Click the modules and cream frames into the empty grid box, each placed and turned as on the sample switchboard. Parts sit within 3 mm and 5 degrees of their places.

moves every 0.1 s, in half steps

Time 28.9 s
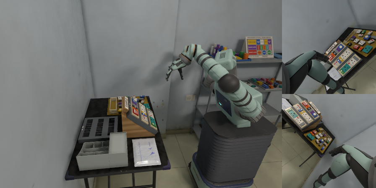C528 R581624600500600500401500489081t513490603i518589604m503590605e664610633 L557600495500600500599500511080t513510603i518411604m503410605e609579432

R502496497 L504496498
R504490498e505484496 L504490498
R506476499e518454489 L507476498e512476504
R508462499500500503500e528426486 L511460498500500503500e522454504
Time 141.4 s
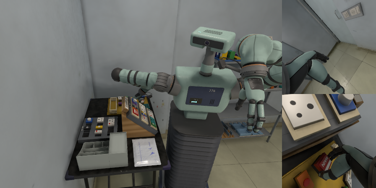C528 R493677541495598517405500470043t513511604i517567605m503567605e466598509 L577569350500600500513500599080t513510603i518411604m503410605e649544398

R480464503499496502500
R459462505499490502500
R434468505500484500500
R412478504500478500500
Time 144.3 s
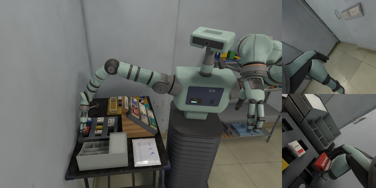C528 R413672460482598498511500401043t513511605i517567606m503567605e464574479 L577569350500600500513500599080t513510603i518411604m503410605e649544398

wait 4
R503496502
hold
R503496502
hold
hold
R500500503500500493500
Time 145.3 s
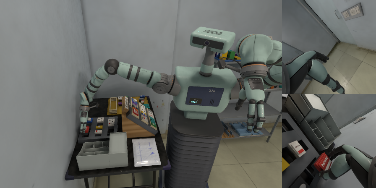C528 R413672460483598498511500401043t513511605i517567606m503567605e464574479 L577569350500600500513500599080t513510603i518411604m503410605e649544398

R496502505500500487500
R498510503500500490500
R500516503t499512498m500496500
R503516502
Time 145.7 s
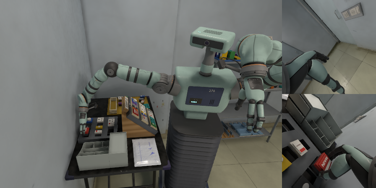C528 R412676460489599498511499401043t512512605i517567606m503567605e462579481 L577569350500600500513500599080t513510603i518411604m503410605e649544398

R504514501
R503512500
R502506501
R505502504
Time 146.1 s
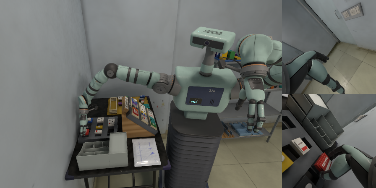C528 R412678460488599498511499401043t511512604i517567606m503568606e462582482 L577569350500600500513500599080t513510603i518411604m503410605e649544398

R506500505
R502500501t502511499
R497502498
R500504500
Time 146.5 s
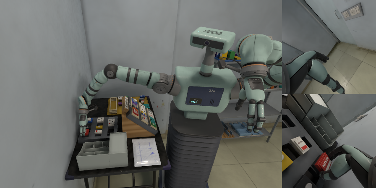C528 R412679460488599498510499401043t511511604i517567606m503567606e461583482 L577569350500600500513500599080t513510603i518411604m503410605e649544398

R506504502
R508504503
hold
R506500502
hold
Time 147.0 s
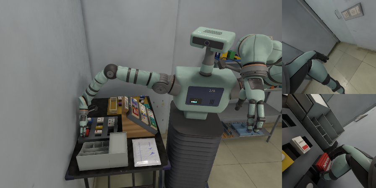C528 R412680460488599498510499401043t510511604i517567606m503567606e461583482 L577569350500600500513500599080t513510603i518411604m503410605e649544398

Rt504512499
R506490502
R506476502
R504464501
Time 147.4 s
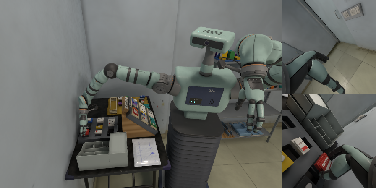C528 R412678460488599498511499401043t513511605i517567606m503567606e462581481 L577569350500600500513500599080t513510603i518411604m503410605e649544398

R503460502
R503472502
R502488501
hold
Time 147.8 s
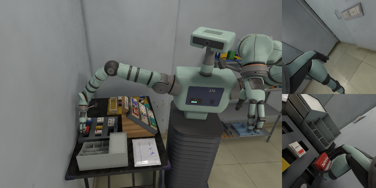C528 R412673460488599498511500401043t513511605i517567606m503567606e463577480 L577569350500600500513500599080t513510603i518411604m503410605e649544398

hold
hold
hold
hold
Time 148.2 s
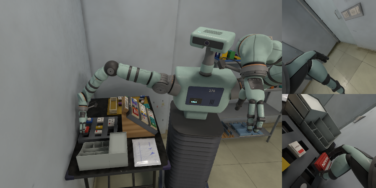C528 R412673460488599498511499401043t513511605i517567606m503567606e463577480 L577569350500600500513500599080t513510603i518411604m503410605e649544398

R503506502500496510500
R503516502501494516500t500512498
R502518501502496511500
R502514501
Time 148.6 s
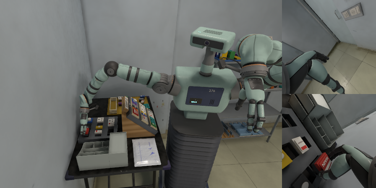C528 R412677460481598498513501401043t513512604i517567606m503567606e462578480 L577569350500600500513500599080t513510603i518411604m503410605e649544398

R502510501499500502500
R502506501
R505502504
R508502506
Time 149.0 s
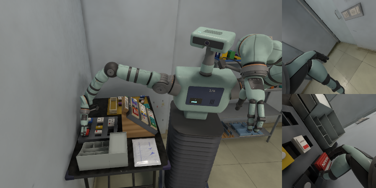C528 R412678460480598498513501401043t513512604i517567606m503567606e462580481 L577569350500600500513500599080t513510603i518411604m503410605e649544398

R502502501
R495502496
R498502499
R503502502
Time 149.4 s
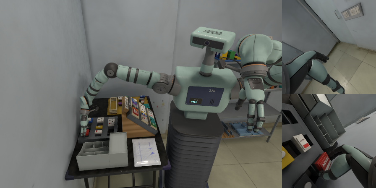C528 R412679460481598498513501401043t513512604i517567606m503567606e462581481 L577569350500600500513500599080t513510603i518411604m503410605e649544398

Rt499511499
hold
hold
R503496502
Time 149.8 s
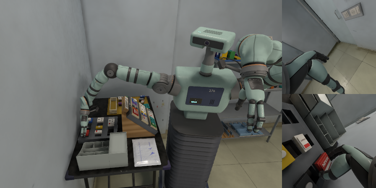C528 R412680460481598498513501401043t513511604i517567606m503567606e462581481 L577569350500600500513500599080t513510603i518411604m503410605e649544398

R503498502t500516498i500490499m500495499
R502504501t501529493i500481496m500490498
R502510501t503541485i500472492m500485496
R502514501t503541484i499472491
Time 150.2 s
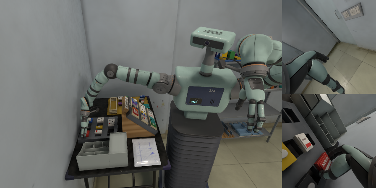C528 R412682460481598498513501401041t513513604i518566606m503567606e461582482 L577569350500600500513500599080t513510603i518411604m503410605e649544398

R502514501t503542483i499471491m501484495
R502516501
R499520502
R500522503t505543483
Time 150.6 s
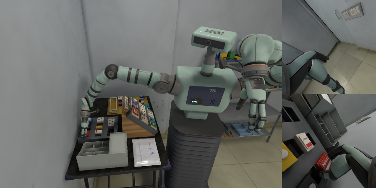C528 R412682460480598498513500401041t512512604i519565605m504566605e461584482 L578569350500600500513500599080t513510603i518411604m503410605e649544398

R500520503
R500512503
R500502503
R500500503
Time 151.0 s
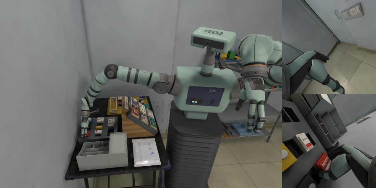C528 R412682460480598498513501401041t513512604i519565605m504566605e461583482 L578569350500600500513500599080t513510603i518411604m503410605e649544398

hold
hold
hold
R502498501t502534489i498478494m499488497
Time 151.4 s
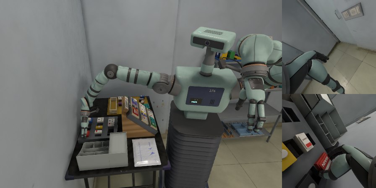C528 R412682460480598498513501401041t513512604i519565605m504566605e461583482 L577569350500600500513500599080t513510603i518411604m503410605e649544398

R500494503t501512498i499493499m500496499
R500492503t500499500i500501500m500501500
Rt500499500i501501500
R503492502t499498500i501501500m500502500
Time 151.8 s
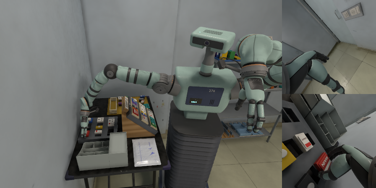C528 R412682460481598498513501401045t514510604i519567605m504567605e461582482 L577569349500600500513500599080t513510603i518411604m503410605e649544398

R503492502t499499500i500502500m500502500
R503488502t499495500i500505500m500506500
R503482502t500493500i499509500m500507500
R502474501t500496500i499506500m499505500
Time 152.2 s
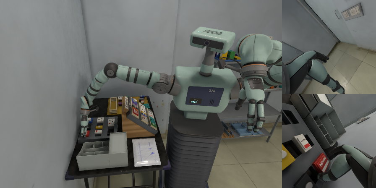C528 R412679460481598498513501401057t513504604i519574605m504573605e462581481 L577569350500600500513500599080t513510603i518411604m503410605e649544398

R502472501t500499500i499501500m499501500
R504480501t500501500i499498500
hold
Rt500501500
hold
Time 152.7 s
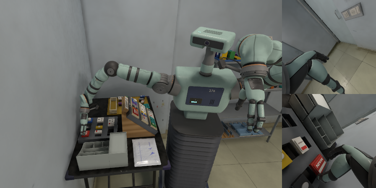C528 R412676460481598498513501401056t513505604i518573605m503573605e462578480 L577569350500600500513500599080t513510603i518411604m503410605e649544398

hold
R502496501498512499500t500506500i500495500m500494500
R502496501498528496500t500512500i500489500m500489500
R503496502499546494500t500512500i500488500m500488500
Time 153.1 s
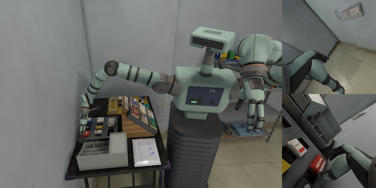C528 R412676460483598500499500400042t513512604i518567605m503566605e463577480 L577569350500600500513500599080t513510603i518411604m503410605e649544398

R504496501498558493500t500512500i500488500m500488500
R503496500498568493500t500510500i500489500m500489500
R503496500496574492500t500508500i500494500m500495500
R503496500496576492500t500503500i500496500m500496500
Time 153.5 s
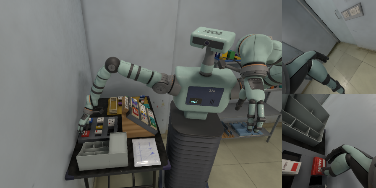C528 R412676460490599505448499414020t513523605i518555606m503555605e465571477 L577569350500600500513500599080t513510603i518411604m503410605e649544398

R502494501495576494500m500499500
R502496501492576494500t500509498i499492498m500496499
R503496502492574494500t500501500i500499500m500499500
R503496502492570494500t500508498i500495498m500497499
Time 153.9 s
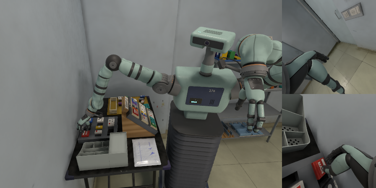C528 R413676460498600503410500456013t513527604i518551605m503553605e466567475 L577569350500600500513500599080t513510603i518411604m503410605e649544398

R503494502492566497500t500498501i500503501m500501501e505494459
R502494504494552498500m500501500e507498448
R503496502496536499500
R502496501497520500500
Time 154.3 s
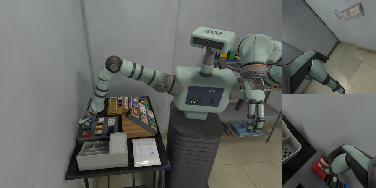C528 R413676460500600500401500488015t513526605i517553606m503554605e468566466 L577569349500600500513500599080t513510603i518411604m503410605e649544398

hold
hold
hold
hold
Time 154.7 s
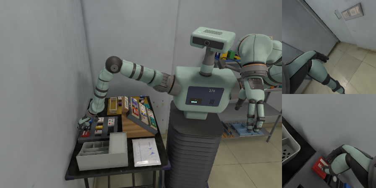C528 R413676460500600499401500490015t513526605i517553606m503554605e468567464 L577569350500600500513500599080t513510603i518411604m503410605e649544398

hold
hold
R502494501
hold
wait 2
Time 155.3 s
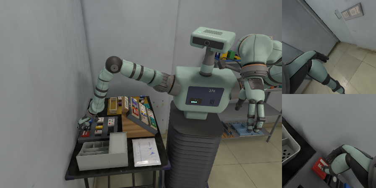C528 R413676460500600500401500490015t513526605i517553606m503554605e468566464 L577569350500600500513500599080t513510603i518411604m503410605e649544398

R503510502500500503500
R503522502499500504500
R502518501
R502510501499500502500
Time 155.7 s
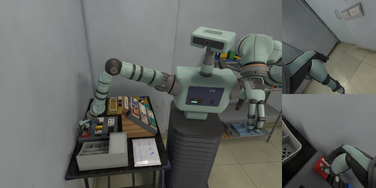C528 R413679460498600499401498490016t513525605i517553605m503554605e467569463 L578569350500600500513500599080t513510603i518411604m503410605e649544398

R500514503
R500518503t500499500
R500522503
R498526503
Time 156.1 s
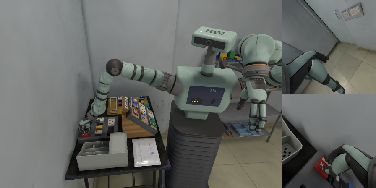C528 R414679460497600499401497490015t513527604i517554606m503554605e467571462 L579569350499600500513500599080t513510603i518411604m503410605e649544398

R498526503t500497501i501500499
Rt500498501i501499499
R498514503t501505499i500494498m500498499
R498502503t502514496i499488497m500495498
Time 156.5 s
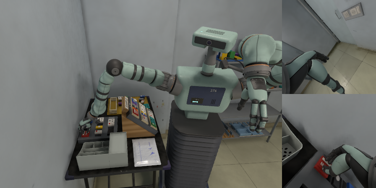C528 R414679460498600499401498490014t513527603i518553604m503554605e467571462 L579569350499600500513500599080t513510603i518411604m503410605e648544398

R496496502t503524490i499483494m500491497
R498492503t503525489i499485494m500492497
Rt499488504i501509503m500505503
R506488502m500507503
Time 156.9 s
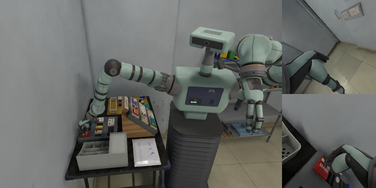C528 R413679460498600499401498490000t512539600i517546603m503547603e468569462 L577569349500600500513500599080t513510603i518411604m503410605e649544398

hold
hold
Ri500501500
hold
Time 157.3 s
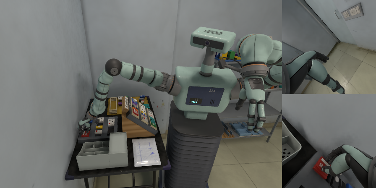C528 R413679460498600499401498490016t513525605i518553605m503553605e468569461 L577569350500600500513500599080t513510603i518411604m503410605e649544398

hold
R503496502
hold
hold
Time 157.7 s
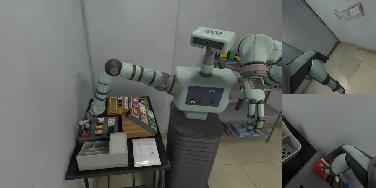C528 R413679460498600499401498490016t513525605i518553605m503554605e468569461 L577569350500600500513500599080t513510603i518411604m503410605e649544398

hold
R505478524501500498500t500498500i500503500m500503500
R510460547501500496500t500492500i500508500m500508500
R516456572500502497500t500487500i500513500m500513500
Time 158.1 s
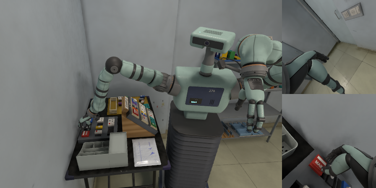C528 R413676463499600500401499490018t513524605i518555605m503555605e469566463 L577569349500600500513500599080t513510603i518411604m503410605e649544398

R521462596500504500500t500483500i500517500m500517500
R526468609500508500500
R530474617501510498500
R532478621501512498500
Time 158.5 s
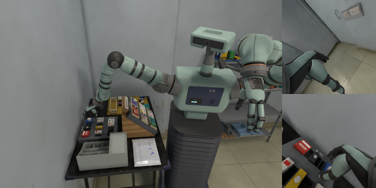C528 R419668487500600499400500495053t513507605i518572605m503572605e470561469 L577569350500600500513500599080t513510603i518411604m503410605e649544398

R535480621500516500500
R538482620502520501500
R542486618502524501500
R544490618500528500500
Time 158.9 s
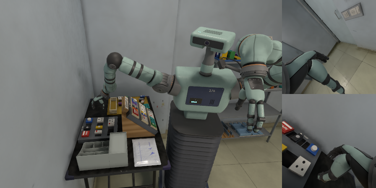C528 R427665513499600499400500509055t513506605i518573605m503573605e468564473 L577569350500600500513500599080t513510603i518411604m503410605e649544398

R547492617501530498500
R550494617501534498500
R554498615500538500500
R556502612502542501500
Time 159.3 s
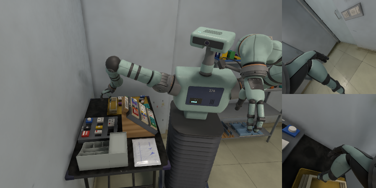C528 R437664539500600498406501534055t513506605i518573605m503573605e465572481 L577569350500600500513500599080t513510603i518411604m503410605e649544398

R560504610503546500500
R564508608503550500500
R567514605500552500500
R571518603500556500500
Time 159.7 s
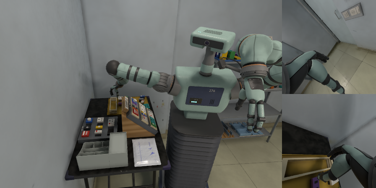C528 R451667562500600499425501566055t513506605i518573605m503573605e463581491 L577569350500600500513500599080t513510603i518411604m503410605e649544398

R573522597501560498500
R571528588503558500500
R565536576503554500500
R553546559501546498500
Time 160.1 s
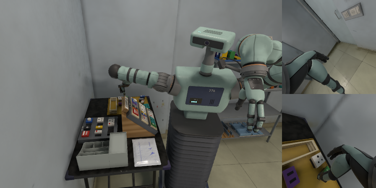C528 R465673582500600499459501591055t513506605i518573605m503573605e464591502 L577569350500600500513500599080t513510603i518411604m503410605e649544398

R539552541500534500500
R520546520502518501500
R506536505
R501526498
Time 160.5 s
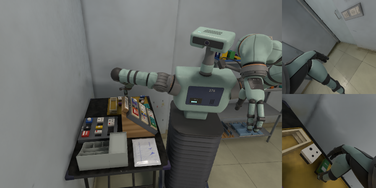C528 R471683587500600499475501597055t513506605i518573605m503573605e466598508 L577569350500600500513500599080t513510603i518411604m503410605e649544398

R500518500
R502508501
hold
R502498501
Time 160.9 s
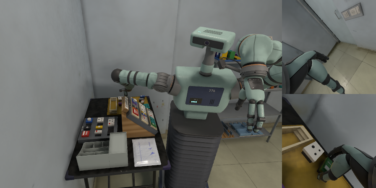C528 R470686587500600500474500597055t513506605i518573605m503573605e466600508 L577569350500600500513500599080t513510603i518411604m503410605e649544398

hold
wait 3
R504496501t500505500i500495500m500495500
R506494502
R505494504i500495500m500495500
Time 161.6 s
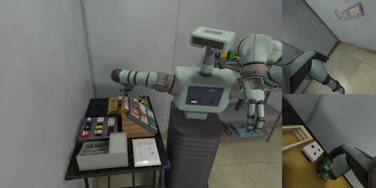C528 R471686587500600500474500597047t513509605i518569605m503569605e466600508 L577569350500600500513500599080t513510603i518411604m503410605e649544398

Rt500504500i500495500m500495500
Rt500504500i500495500m500495500
Rt500504500i500495500m500495500
Ri500498500m500499500
Rt501512498i500494499m500498499
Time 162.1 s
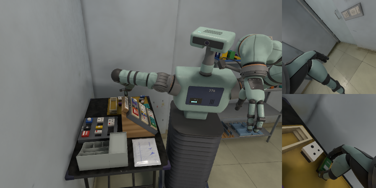C528 R471685587500600500474500597042t513510605i518565605m503565605e466600508 L577569350500600500513500599080t513510603i518411604m503410605e649544398

Rt501521496i499489498m500495498
R502496501t501523495i499487497m500493498
R502484501t501522495i499484497m500491498
R502472501
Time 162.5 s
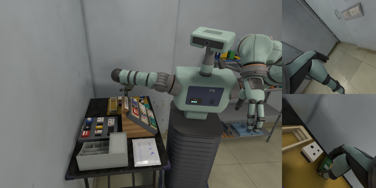C528 R471684587500600500474500597040t513513604i517565605m503566605e466599508 L577569350500600500513500599080t513510603i518411604m503410605e649544398

R503458500
R499448502t502522495
R480454507500494500500
R461464509501486498500
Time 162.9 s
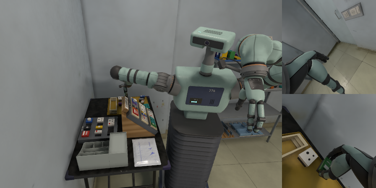C528 R469675588500600500473500596040t513513604i517565605m503565605e465593506 L577569349500600500513500599080t513510603i518411604m503410605e649544398

R445474494498462499500
R439482475498438499500
R446490455500422500500
R460496440500412503500
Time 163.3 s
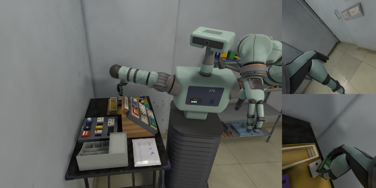C528 R457671582501600500436501577040t513513604i517565605m503565605e465591504 L577569350500600500513500599080t513510603i518411604m503410605e649544398

R471496431499408502500
R479496427499408502500
R483498422499408502500
R487500420497408500500
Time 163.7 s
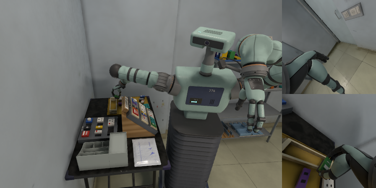C528 R451671566501600501402500519040t513513604i517565605m503565605e465590504 L577569350500600500513500599080t513510603i518411604m503410605e649544398

R491498418497408500500
R493498415497408500500
R497498413497408500500
R499498412497408500500
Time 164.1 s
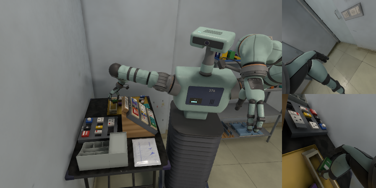C528 R449671550501600501409501460040t513513604i517565605m503565605e464588502 L577569350500600500513500599080t513510603i518411604m503410605e649544398

R498496409497408500500
R501496408497408500500
R502498407497408500500t500522495i500485497
R503498405497408500500
